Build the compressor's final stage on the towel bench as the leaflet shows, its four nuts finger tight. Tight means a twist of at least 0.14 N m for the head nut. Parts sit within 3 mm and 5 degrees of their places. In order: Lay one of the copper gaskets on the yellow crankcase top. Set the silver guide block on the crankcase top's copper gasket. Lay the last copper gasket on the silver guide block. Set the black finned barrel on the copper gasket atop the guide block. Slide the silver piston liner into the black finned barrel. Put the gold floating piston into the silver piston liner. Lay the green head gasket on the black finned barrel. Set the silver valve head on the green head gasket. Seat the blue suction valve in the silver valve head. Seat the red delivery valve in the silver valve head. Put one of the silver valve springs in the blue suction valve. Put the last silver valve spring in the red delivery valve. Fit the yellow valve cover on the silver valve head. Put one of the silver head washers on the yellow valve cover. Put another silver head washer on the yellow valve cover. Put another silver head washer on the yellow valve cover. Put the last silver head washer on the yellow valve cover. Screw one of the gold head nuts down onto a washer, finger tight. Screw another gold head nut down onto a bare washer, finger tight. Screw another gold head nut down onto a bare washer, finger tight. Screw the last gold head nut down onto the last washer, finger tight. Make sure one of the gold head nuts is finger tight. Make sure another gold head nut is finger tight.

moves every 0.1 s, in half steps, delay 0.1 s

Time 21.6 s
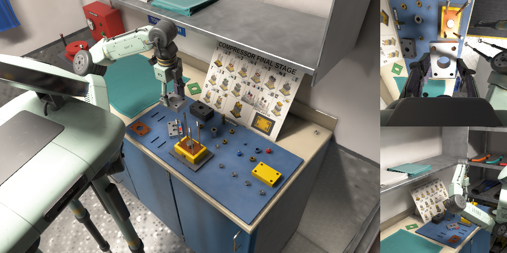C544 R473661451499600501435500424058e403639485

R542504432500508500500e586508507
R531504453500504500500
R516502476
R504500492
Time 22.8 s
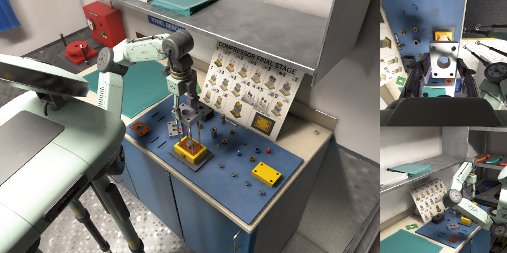C544 R482663438499600500431500428058e416640485

R500510500
R500508500
R500508500
hold
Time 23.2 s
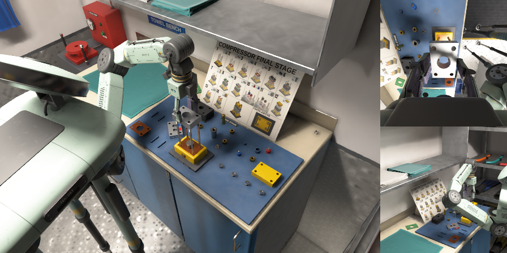C544 R482666438499600500431500428058e416641486

R500500500
hold
hold
R500518500
R500540500
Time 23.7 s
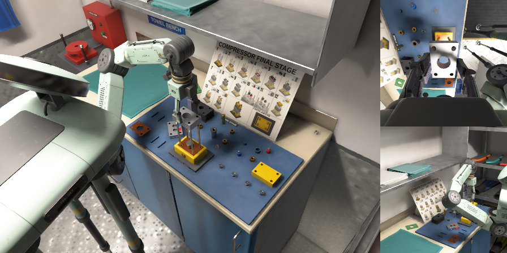C544 R482667438499600500431500428058e416642487

R500552500
R500556500e492520513
R500558500e492520513
R500556500e494522514
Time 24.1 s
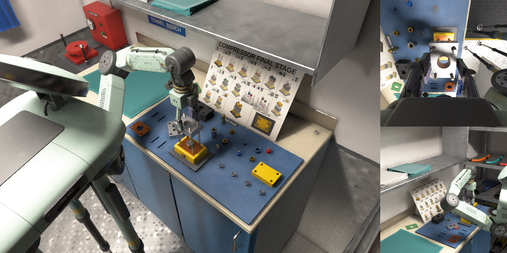C544 R482679438499600500431500428058e414647490

R498556501e496524514
R498556501e497522511
R500552500e497522511
R500542500e499518509
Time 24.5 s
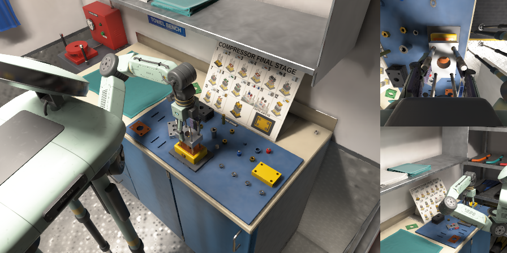C544 R482692438499600500431500428058e414652493

R500530500e500512506
R500518500e499506503
R500508500
R500502500500500500515
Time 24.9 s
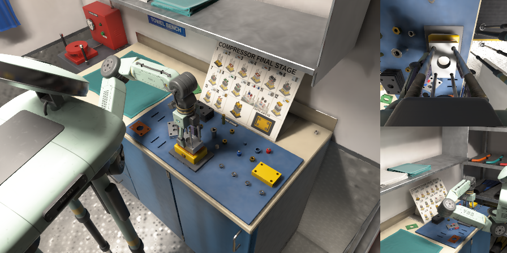C544 R482699438499600500431500428058e413654494

R500500500500500500510
hold
hold
hold
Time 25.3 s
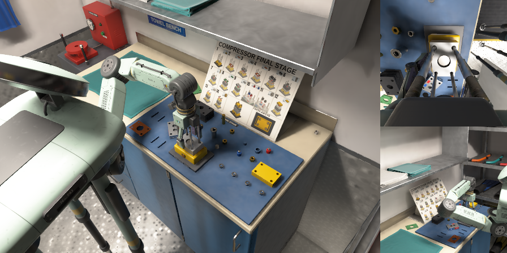C544 R482699438499600500431500428068e414654494

hold
R500468500
R500436500
R499412498e502462480
R500402500e503456476
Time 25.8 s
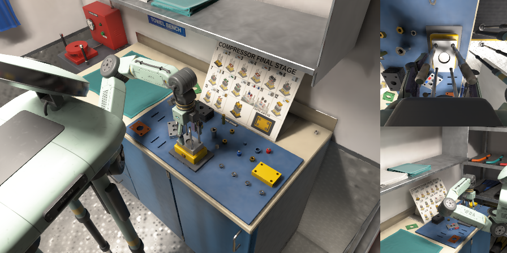C544 R482689438500600500431500428068e414650491

R500408500e505462477
R497422503e505470482
R484444516e489484491
R470468530500498500500
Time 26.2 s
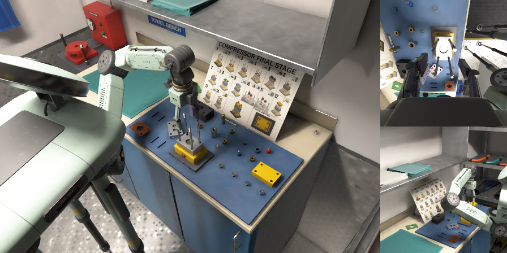C544 R481670438500600500431500428068e413644488

R449494552500496500500
R432514565501494502504
R426530565e412550521
R425544561e387536502
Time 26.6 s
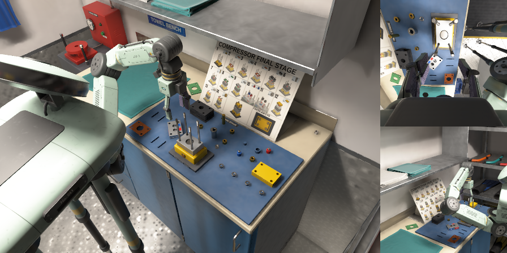C544 R469670450500600500433500426069e399652492

R425554555e371524484
R426558550500500500500e374524472
R427560548500502500500e378520458
R426562546e380518445
